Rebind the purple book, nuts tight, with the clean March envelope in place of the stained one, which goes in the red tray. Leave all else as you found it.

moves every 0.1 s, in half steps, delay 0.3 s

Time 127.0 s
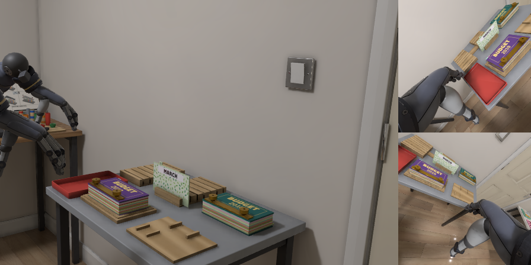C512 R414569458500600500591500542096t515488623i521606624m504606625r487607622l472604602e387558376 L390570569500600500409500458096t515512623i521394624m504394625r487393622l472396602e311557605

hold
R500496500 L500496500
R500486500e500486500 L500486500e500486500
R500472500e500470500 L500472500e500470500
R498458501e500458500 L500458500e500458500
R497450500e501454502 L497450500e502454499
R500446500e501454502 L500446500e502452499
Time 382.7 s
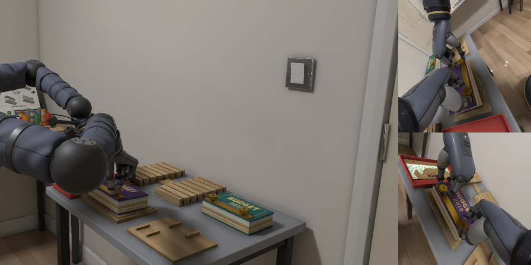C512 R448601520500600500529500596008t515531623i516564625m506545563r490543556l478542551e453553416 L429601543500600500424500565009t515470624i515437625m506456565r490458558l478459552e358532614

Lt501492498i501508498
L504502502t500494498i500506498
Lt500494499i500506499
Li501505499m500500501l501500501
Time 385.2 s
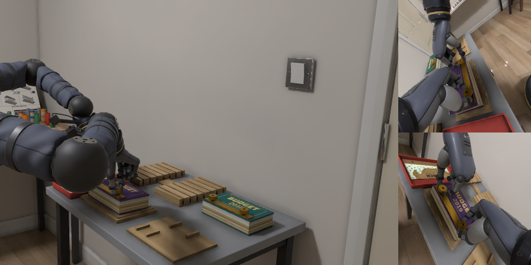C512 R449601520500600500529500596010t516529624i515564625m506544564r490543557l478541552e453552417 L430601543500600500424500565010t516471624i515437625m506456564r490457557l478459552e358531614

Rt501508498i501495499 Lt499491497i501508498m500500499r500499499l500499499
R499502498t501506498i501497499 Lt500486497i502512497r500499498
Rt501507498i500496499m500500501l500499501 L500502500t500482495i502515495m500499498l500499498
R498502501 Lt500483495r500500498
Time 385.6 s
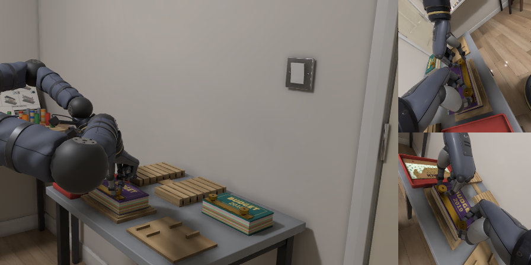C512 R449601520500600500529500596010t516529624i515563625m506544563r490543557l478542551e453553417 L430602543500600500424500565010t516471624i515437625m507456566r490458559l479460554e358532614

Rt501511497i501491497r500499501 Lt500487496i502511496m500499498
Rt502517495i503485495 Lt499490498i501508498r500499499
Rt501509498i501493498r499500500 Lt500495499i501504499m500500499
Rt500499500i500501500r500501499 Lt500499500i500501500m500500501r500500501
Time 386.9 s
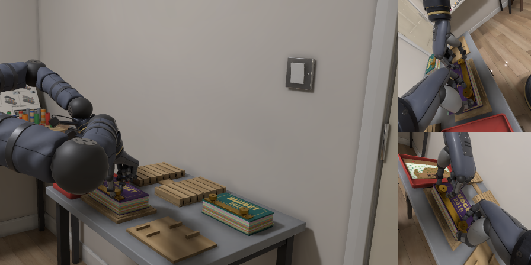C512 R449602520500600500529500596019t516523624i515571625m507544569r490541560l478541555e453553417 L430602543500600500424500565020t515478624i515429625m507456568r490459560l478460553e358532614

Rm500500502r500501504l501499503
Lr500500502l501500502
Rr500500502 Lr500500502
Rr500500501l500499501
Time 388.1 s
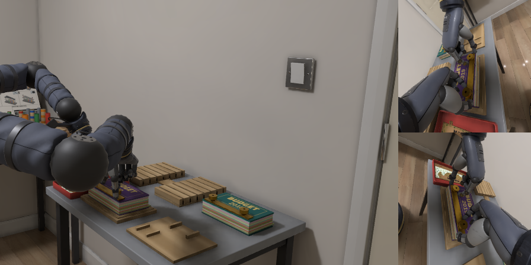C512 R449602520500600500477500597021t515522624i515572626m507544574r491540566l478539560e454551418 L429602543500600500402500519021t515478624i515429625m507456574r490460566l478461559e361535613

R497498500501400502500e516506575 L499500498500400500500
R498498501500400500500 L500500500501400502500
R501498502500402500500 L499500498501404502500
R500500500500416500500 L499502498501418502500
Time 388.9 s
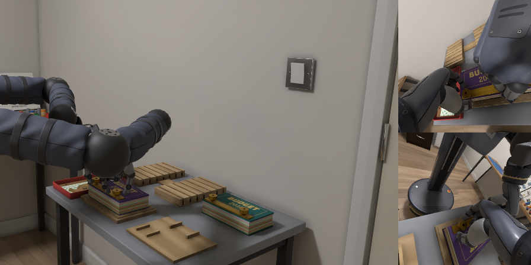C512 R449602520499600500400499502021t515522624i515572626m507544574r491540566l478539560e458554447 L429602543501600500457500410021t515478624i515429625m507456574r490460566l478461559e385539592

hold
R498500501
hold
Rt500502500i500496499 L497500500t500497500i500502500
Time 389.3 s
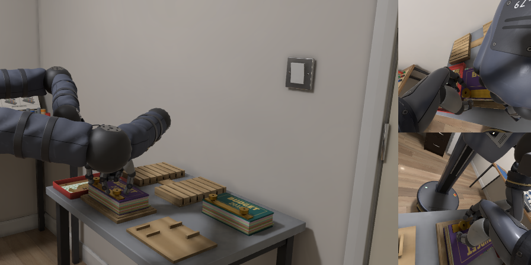C512 R449601520499600500400499497021t515522624i515572626m507544574r491540566l478539560e458553449 L429601543501600500463501407021t515478624i515429625m507456574r490460566l478461559e386535590

R498500501502500499500t501509499i501489498m500500498r500501498l501500498 L497500503498500501500t501489498i501509498m500500499r500500498l501500499
Rt500504501i500495500m500500501r499500500l501500500 Lt500495500i500504500m500500501r499500500l501500500
R498500501t500503501i500497501 Lt499497500i499502500
Rt499500500i499500500m500500501r500500501 L500500500t499503500i499500501r500500501
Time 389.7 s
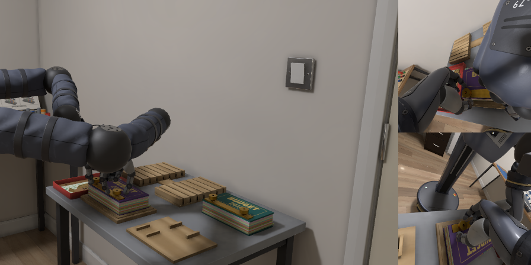C512 R449601520500600500400500497016t515524624i515568625m507544573r491540566l479539559e458553449 L429601543500600500462500407016t515475624i516432625m507456574r490460566l479461559e386535590

Rt501512497i502488497m500500498r500501498l500501498 Lt500498500m499500500
Rt502521493i503480493m500500497r500500497l500500497 Lt501488497i501510497m500500497r500499498l500500499
Rt502523493i503478493m500500497r500500497 Lt502479494i503518494r500500497l500500497
Rm500500497r500500497l501500497 Lt502478493i503519493m500500497r500500497
Rm500500497r500500497 Lm500500497r500500497l501500497
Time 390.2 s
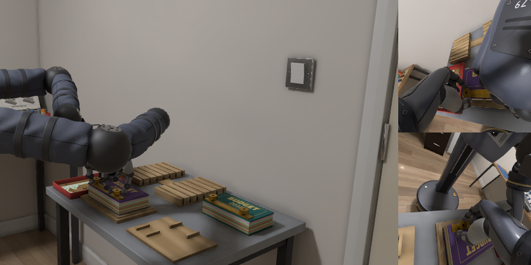C512 R449601520500600500400500497010t515528624i516563625m507544573r490541565l479539558e458553449 L429601543500600500462500407012t515473624i515434625m506456574r490460566l479461559e386535590

R500498500500512500500t502517495i503484494m500500497r500500497l501501498 L500500500500512500500i503518494m500500497r500500497e497488503
R500498500500534500500t502512496i502489496m500500497r500500497l500500498 L500500500500534500500m500500497r500500497l501499498
R500500500500560500500t501509498i501492498m500500497l500500498 L500498500500560500500m500500497r500500497l500500498
R500500500500582500500t501506498i500495498m500500497r500501497l500500498 L501500502500582500500e456478547
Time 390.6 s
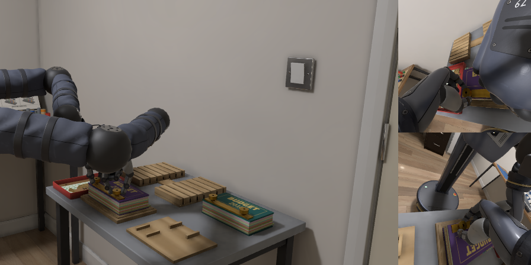C512 R449601520500600500400500497009t515529624i515562625m507544570r490540561l479539555e458553449 L429601543500600500462500407008t515470624i515437624m507456571r490460562l479461556e386535590

R500500500500596500500t501505499i500496499m500500497r500501498l500501499e493494410 L500500500500596500500m500500497r500499497l500500498
R500500500500606500500t501504499i500497499m500501499r500502500 L500500500500606500500
R500500500500604500500t502505499i501496499m499500501l500501501 L500500500499604498500t502481494m500500497l500499498e423488564
R500500500500596500500t501509498i501492498 L500498500499596498500t502482494i502517494m500499498r499499499
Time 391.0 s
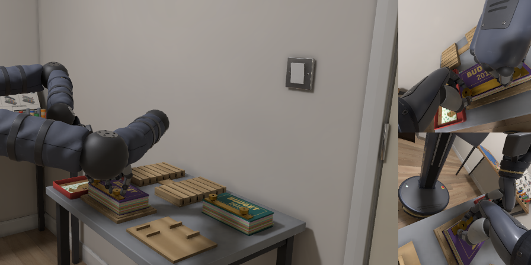C512 R449601520500600500411500545010t515528624i515563625m507544565r490541558l479540553e457554433 L429601543499600500423500437008t515470624i516437624m507456567r490460559l479460553e377530600

R500500500502588499500t502511497i502490497m500500499r499501499l500501499 L499500498500590500500t501483495i502516495m500499498l500499499
R499500498503578500500t502513496i502488496m500501498 L499500498500578500500t501484495i503515495r500499499l500499499e463474518
R499498498501570502500t502512497r500501498 L499500498497568500500t500485495i502514495r500498499e480456501
R499500498498566501500t502515496i502486496l500500499e496508493 L499500498498564501500t500487496i502513496
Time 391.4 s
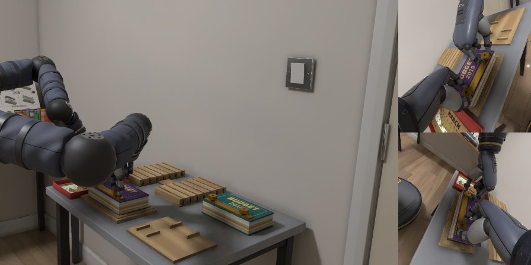C512 R449601520501600499464501593010t515529624i515563625m506544566r490542558l478541553e454551419 L429601543499600501400499505008t516469624i515436625m507456563r490459557l478459551e363527611

R500500500500562500500t503519494i503482494m500500499 L500500497500560500500i502514496
R500500500500556500500t503519494 L502500499499556498500t500486496i503516495e498498501
R500498500500552500500t503517495i502484494 L502498499499552498500t500485495e494542515
R501498502500552500500t503515496i501486495 L500500500500552500500t500485495i502514495e494574521
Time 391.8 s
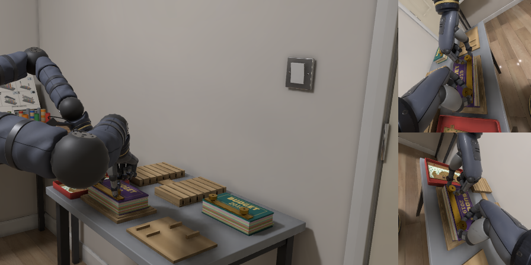C512 R449601520500600500508500600010t515529624i516563625m506545564r490543557l478542552e453551416 L429601543499600501412499548008t516469624i515436625m507455563r490457556l478458551e361520610

R500500500500556500500t503512497i500488496 L500500500500558500500t500486496i502513496e500594516
R500500500500572500500t502511497i500491497 L499500498500572500500e509604505
R498500501498586501500t502509498i501493498 L497500500499586498500t499487496i502513496
R498500501498590501500t501507499i501494499 L497500500499592498500i502512496
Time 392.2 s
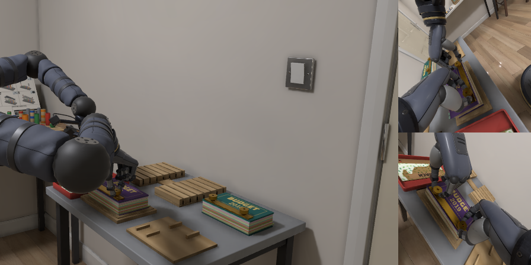C512 R449601520500600500547500589010t515529624i516562625m506545563r490543556l478541551e454553419 L429601543500600501438499578009t516469624i516437625m507455563r490457556l478458550e360526612

R500500500499588498500e508522592 L500500500500590500500t500488496
R500500500499564498500t502507499i500495499m500500501 L500500500500562500500
R498500501497530500500t502505499i500496499m500500502r500499501l501500501 L499500498500530500500t500487496i502514496
Rt502504499i500497499m500500503r500499502l501499502 Lt501482494i503517494
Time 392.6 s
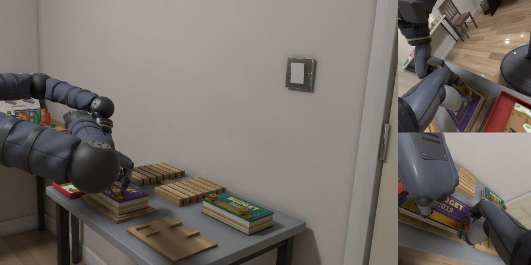C512 R449601520499600500588500548011t515528624i516563625m506545563r490543556l478541551e456558432 L429601543500600500492500600009t515469624i515436625m507455563r490457556l478458550e365543610

Rt502503499i500498499m500500503r500499503l501499503 Lt501481493i503519493
R500500500500500500500m500499504r500499503
Rt502502500m500499504r500499503l500499502
Rt501504499i500497499m500500502 L498498501t501483495i503516495
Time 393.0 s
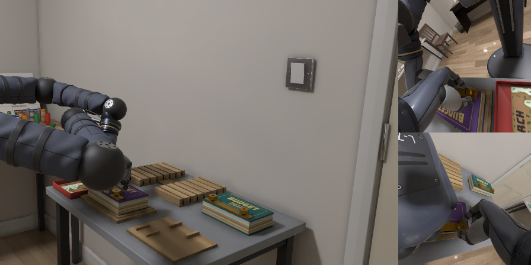C512 R449601520500600500598500521011t515528624i515564625m506544565r490542558l479541553e457560441 L429602543500600500521500598008t516469624i516437625m507455563r490457556l478458550e371546606

Rt500502500i500499500m500501499r500500499 Lt500493498i501507498
R500500500500496500500t500499500i500501500m500500498l500501499 L498498501500496500500t500501500i500499500
R500500500500480500500t500498500i500502500m500500498 L498500501500480500500t500502500i499498500
R500500500500460500500t500497500i500503500 L500500500502460499500t500503500i500497500
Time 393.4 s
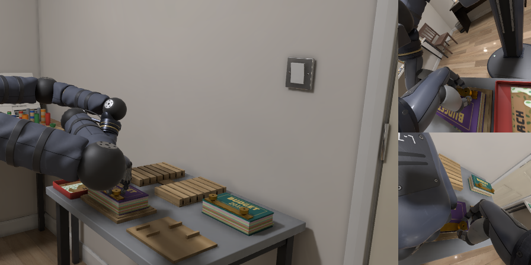C512 R449601520500600500598500521011t515528624i515564625m507544568r490541561l478540555e457560441 L429601543500600500521500598008t515469624i516436625m507455563r490457556l478458550e371545606

R499500498500436500500t500496500i500505500e496480436 L500500500502436499500t500504500i500497500e459478529
R499500498500414500500t501496500i500505500m500500502r500500502l500500501 L500498500500414500500t500505500i500495500m500501504r500502504l500501503
R500498500500416500500i500504500r500498503l501498503 L500498500500416500500t500505500m500501506r500501503
R500498500501430502500m500500506r500498503l501499504 L499500498500430500500t500503501m500500506r500502507l501502506e481420508
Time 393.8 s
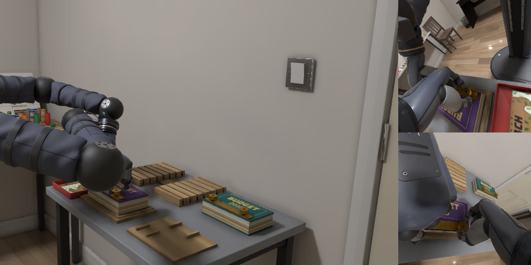C512 R449602520500600500591500541015t514525624i515567625m507544566r490541559l478541554e456558433 L429602543500600501500499600013t515472624i515433625m507455563r490457556l478458550e365543610

R500500500501438502500m500500506r500499503l501499504 L502500499500438500500t500502501m500500506r500500504l501501503e498388491
R502500499501440502500l500500502e495472465 L501498502499440498500m499500505r500500504e503390479
R499500498500444500500r500500502l500500502 L499500498497444500500m499501504r500500502l500500502
R500498500502448499500m500500501l500500501 L497498500498446501500m500500502r500500502e503464487
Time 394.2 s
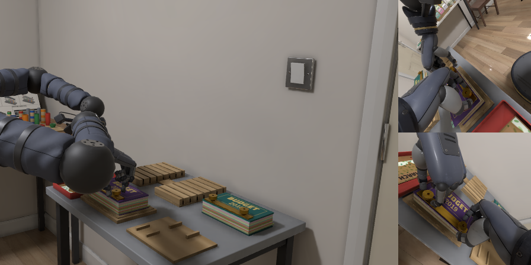C512 R449601520500600499555501584020t515522624i515571625m507544570r491539563l479539557e454553420 L429602543500600501446499584020t515478624i515429625m507456569r490459561l478460555e360527612

R500500500500448500500r500501502 L498500501498448501500r500500502
R501500502501446502500 L501500502500446500500m500500501l500500502
R500500500501436502500 L503500500500436500500r500501501
R500500500500426500500 L503500500500424500500l501500501e525530492
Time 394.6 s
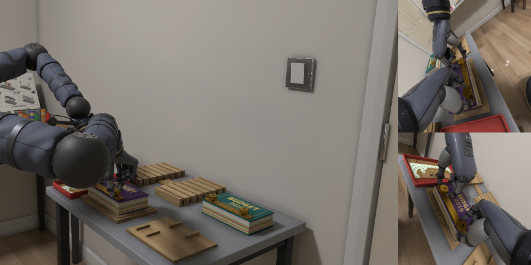C512 R448601520501600499521500598021t515522624i515572625m507544573r491539565l479539559e454550417 L429601543500600501420499560021t515478625i515428625m506457573r490459564l478461557e361517610

R500500500500418500500e511500532 L503500500500416500500r500501501
R498500501500410500500 L503500500500410500500
R500500500500404500500e515508565 L500500500500406500500e564514452
R498500501500398500500 L498500501500398500500
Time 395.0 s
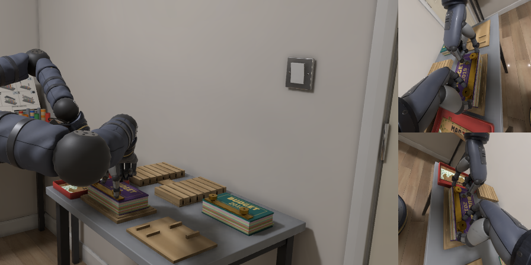C512 R449601520500600499475501597021t515522624i515572625m507543574r491540566l479539560e454550418 L429602543499600500401499517021t515478625i515428625m506457574r490459566l478461559e363523610

R498500501500394500500 L500500500501392502500e576518429
R497500500500396500500 L499502498501396502500
R500498500500404500500 L497500500501406502500e553524441
R500500500500438500500 L497500500501438502500
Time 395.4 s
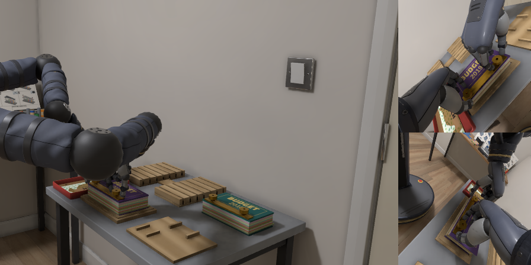C512 R449601520500600500414500550021t515522624i515572625m507543574r491540566l479539560e458551437 L429601543500600499419500442021t515478625i515428625m506457574r490460566l479461559e379528597

hold
L499500498
hold
Rt500501500i500499500 Lt500499500i499502501
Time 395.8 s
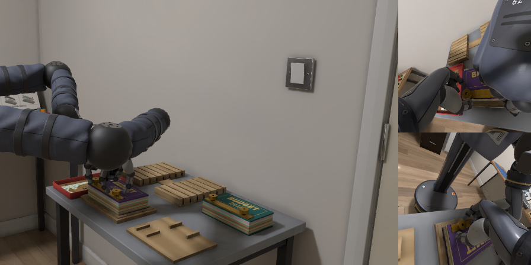C512 R449601520499600500400499496021t515522624i515572625m507543574r491540566l479539560e458552449 L429601543500600500462500407021t515478625i515428625m506457574r490460566l479461559e386531589

R499500498t500506499i500495499r500500499 L499500498t501494499i500503500r500500499
R497500497t500502500i500499500r499500500 L496500498t500497500i500501500r500500499
Rt500504500i500497500 Lt500495500i500506500r499500500
Rt500503501i500498501 Li500504500r500500501
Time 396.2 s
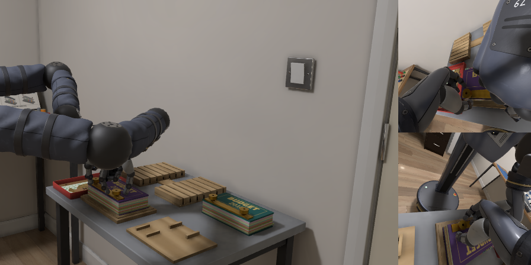C512 R448601520500600500400500497020t515522624i515571625m507543574r491540566l479539560e458552449 L429601543500600500462500407020t515478625i515429626m506457574r490460566l479461559e387531589

Ri500497500 Lt500497500i500505500
Rt499500500 Lt501494499i501506499r500500499
Rt500507498i501494499r500500499l500500499 Lt501486496i502514496m500500497r500500497l500500498
R497500500500502500500t501515495i502487496m500500497r500500497l500500497 L500500500500502500500t502478493i503520493
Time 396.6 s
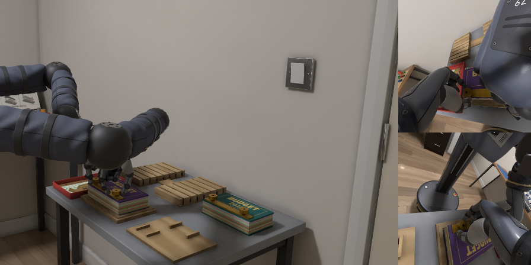C512 R448601520500600500400500497014t516527625i515568625m507543574r490540566l479539560e458552448 L428601543500600500462500407012t515472624i515433625m506457574r490460566l479461559e387531589

R498500501500520500500t502522492i503481493l501500497e502494483 L500500500500520500500t501481494i502517494m500500497r500500497l501500497
R498498501500544500500m500500497r500500497 L500498500500542500500m500500497r500500497
R498498501500570500500t501522493i502482494m500500497r500500497l501501497 L500498500500568500500t502484495i502514495m500500497r500500497l501499498e467476538
R500498500500588500500t502521493m500500497 L500500500500590500500t501488497i502510497m500500497r500500497l500500498
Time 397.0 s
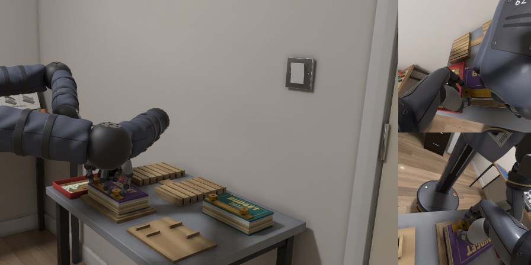C512 R448602520500600500400500499010t516529624i516563624m507544572r490540564l478539558e458551447 L428602543500600500460500408008t515470624i516437625m506457571r490460564l479461557e386531590

R500498500502600499500t504519494i502485495m500500497r500500497 L500500500499602498500t501491498i501508498m500500497r500500497l500500498e433480566
R500498500502606499500t504513496i501491497m500500497r500501497l500500498 L499500498499606498500t501492498i501506498m500500497l500500498
R500498500501602502500t505514496i501489497m500500497l500500498e486480423 L499498498500600500500t501494499i501505499m500500497r500499498l500499498e429486556
R500498500501592502500t505516495i501487495m500500497r500501497l500500498 L499500498500592500500t500496499i501504499m500499498
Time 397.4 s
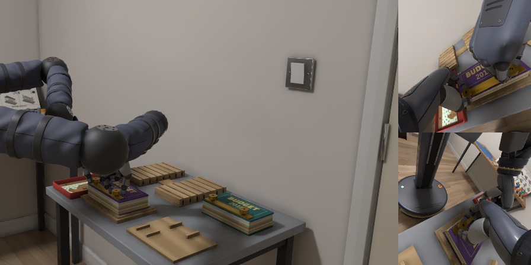C512 R448602520500600500410500543008t513530624i516563624m507544569r490540561l479540555e458551436 L429602543499600501424500435008t515470624i515437625m506457568r490460561l479460555e380527597

R500498500500582500500t504509498i501493498m500500497l500501498 L499500498499584498500t500496499i501506499r500498499e452478527
R498498501500572500500t503508498i501494498m500501498r500501498 L499500498497572500500t500497499i501505499m500499500
R498498501500564500500e494502484 L497500497498566501500m500500501r499499500l500500501e486458496
R499500498500562500500t502510498m500501499r500501499l500501499 L497500497498562501500m500500502r499500501
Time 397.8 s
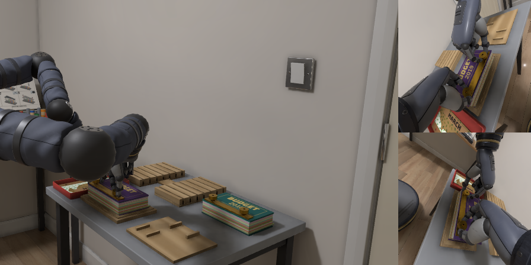C512 R449602520500600500462501592009t514530624i516563624m507544565r490541558l479540553e455548420 L429602543499600501400499503009t516469624i515435625m506456565r490460558l479459553e365524609

R499500498500558500500t503513496i501490497r500502499 L499500498500556500500t500496499i501508498
R500500500500552500500t503513496i501489497 L500498500500550497500t500494499i501510498m500499500r500499500e500500500
R500500500500548500500t502507498i500493498 L502498499499548498500t500492498i501511497m500500498r500499498l500499499e494544518
R501498502500546500500 L500500500500546500500t500493498i501508498l500499498e490580529
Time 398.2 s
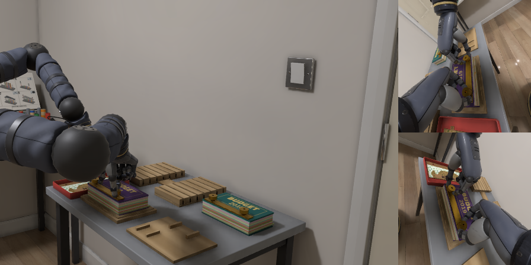C512 R448602519500600499516500599009t515530624i516564624m507545563r490542556l478542551e454548416 L429602543499600501416499555009t515469624i515434625m506456566r490458558l478459553e361514608

R501498502500548500500 L500500500500548500500t500494498i501506498e492588525
R500500500500564500500 L499500498500564500500t500495499i501505499l501500500e503604513
R499500498500582500500t502510497i501491498 L499498498500582500500t500497499i501504499m500500502r500500502l501501501
R500500500500590500500t503513497i502489497 L498500501500590500500t500494499i501506499l501501502e535578479
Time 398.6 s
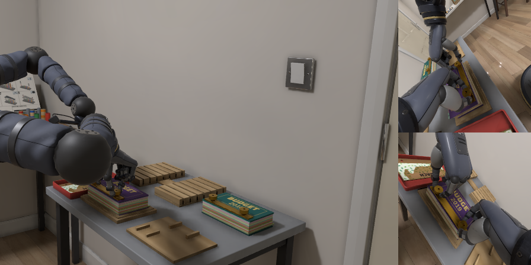C512 R448601520500600500545500589009t515530624i515564624m507545563r490543555l478542550e454549418 L429602543500600501437499577009t515470624i515436625m506456564r490458557l478458552e360523611

R500500500499590498500t502515496i502487496 L497500500500592500500t501495499i501505499
R500500500499572498500t501507498i501493498 L497500500500574500500t500498499i500503499l501500500
R498500501498538501500t500500499i500501500 L499500498500540500500t500501500i500500499m500500499r500500499l500499499
R499500498498502501500t501498500i500502500 L499498498500500500500t500501500i500498500e503490500
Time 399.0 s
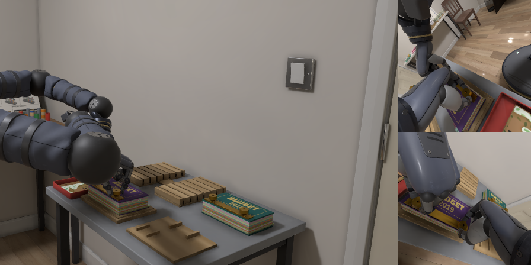C512 R449601520500600501589500545009t516530624i516563624m507545562r490543555l478542550e457554435 L429602543500600500495500600009t515470624i515435625m507456566r490458559l479459553e367545609

R499500498497470500500t501498500i500503500e503488472 L498498501500468500500t500502500i500497500
R499498498500440500500t500497500i499504500 L498500501502440499500t500503500i500496501r500500499
R498498501500416500500t500497500i500503500 L500500500502418499500t500506500i500495500m500500502r500501501l500501501
R499502498500412500500i500501500 L499500498500412500500m500501505r500501505
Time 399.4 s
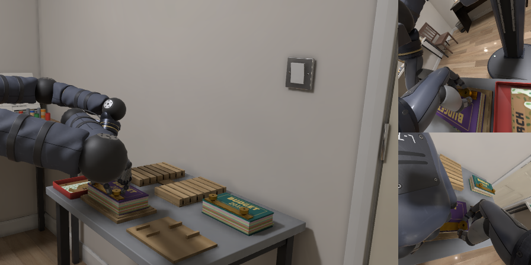C512 R448602520500600500596500527012t515528624i515565624m507545562r490543555l478542550e457555438 L429602542500600500514500599012t515472624i515434625m507456565r490458558l478458552e369544608

R500500500500422500500t500497500i500501500m500499504r500498504l500499503e488478435 L500498500500422500500m500500506r500501504l501502503e467446517
R500500500501430502500t500497501i500502501m500499506 L500500500500432500500m500500506l500501503
R500500500501434502500i500503501m500500506r500498507l501498506e491476461 L501500502500436500500m500500504r500500502
R499500498501438502500m499500506r500500504l501499503 L500500500497438500500r500500502l500500502e498448494
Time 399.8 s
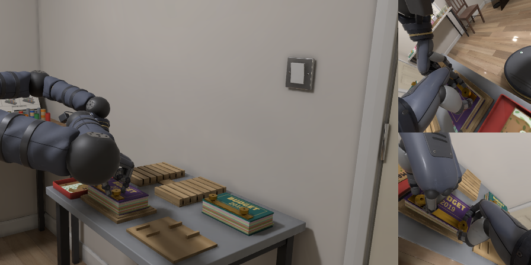C512 R448602520500600499571500570016t515526624i515568624m507545562r490543555l478542550e456552425 L429602543500600501465499594019t515477624i515429625m507456567r490459559l478459553e361540613

R500498500501442502500t500499500m499500506r500500504l501498503 L499498498497440500500m500500502r500500502
R502500499500442500500m500500502l501499503 L497500500500442500500r500500502l501500502
R503500500502440499500m500500502r500500502 L500500500501438502500r500500502
R501500502500432500500m500500502r500500502l500500502 L501500502500430500500l500500502
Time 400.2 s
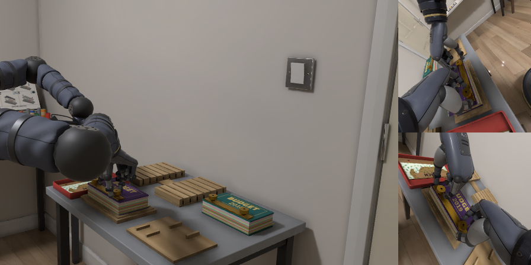C512 R448601520500600499530501595020t515523625i515571625m507544570r490541562l478540556e454547417 L429602543500600501425500567020t515478624i515428625m507457573r490459563l478460556e359527613

R498500501500424500500m500500502 L503498500499424498500r500501501e530520486
R498500501500414500500r500499501e509528539 L503498500500414500500
R499502498500400500500 L500500500500400500500l501501501
R499502498501392502500 L500502500500392500500e578516441
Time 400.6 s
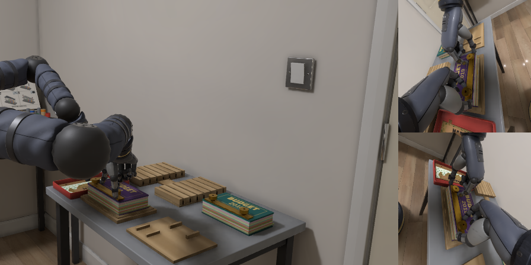C512 R448601520501600499485501599021t515522624i515572625m506544573r490541565l479539559e454546417 L428602543499600501403499526020t515478624i515428625m507457574r490459565l479460558e361529612

R498498501501390502500 L500502500501390502500
R498498501500392500500 L500500500501392502500
R500500500499398498500e505496594 L499500498501398502500e561516429
R500500500499424498500 L497500500501424502500e544488446
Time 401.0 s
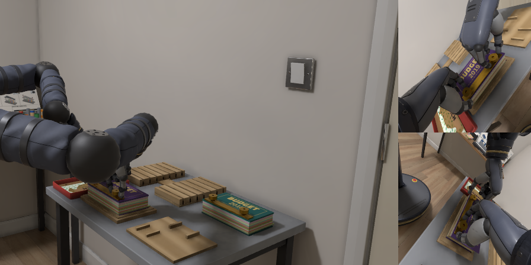C512 R448602520500600500418500558021t515522624i515572625m506544574r490540566l479539559e457552434 L429601543500600499414500449020t515478624i515428625m507457574r490460566l479461560e377534600

R500498500499462498500 L499500498501462502500
hold
hold
hold
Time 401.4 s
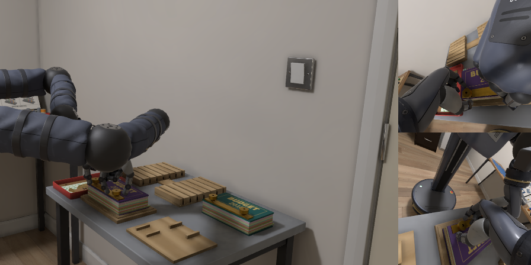C512 R448602520500600501400500501021t515522624i515572625m506544574r490540566l479539559e458552447 L429601543500600500458500409020t515478624i515428625m507457574r490460566l479461560e386535591

R500500500500500500500t500504499i500497499 Lt500497500i500502500
Rt501511498i501490498m500500498r500500498l500501499 Lt501490498i501509498m500500498r500499498l500499498
Rt500504500i500496500m499500500r499500500l500500501 Lt500496500i500504500m499500500r500499500l500499500
Rt500502501i500498501m500500501r500500501l500500501 Lt500497501i500503501
Rt499496501i499499501 Lt500504501i499501501m500500501r500500501l500500501
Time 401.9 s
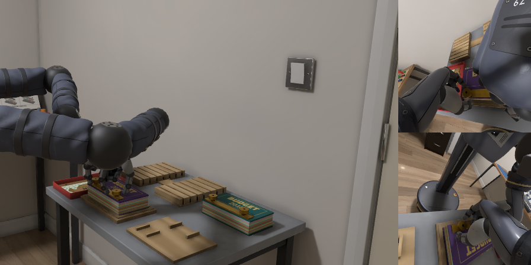C512 R448601520500600500400500496018t515524624i515570625m506544574r490540566l479539559e458551448 L428602543500600500463500407018t515476624i515429625m507457574r490460566l479461560e386534590

Rt500506499i500494499m500500499r500500499l500500499 Lt500497499i500503499
Rt501516496i502485496m500500497r500500497l501500497 Lt501486496i501513496m500500498r500500498l500500498
Rt502524492i503479492 Lt502478494i503520494m500500497r500500497
Rm500500497r500500497l501501497 Lt502478493i503521493m500500497r500500497l501500497
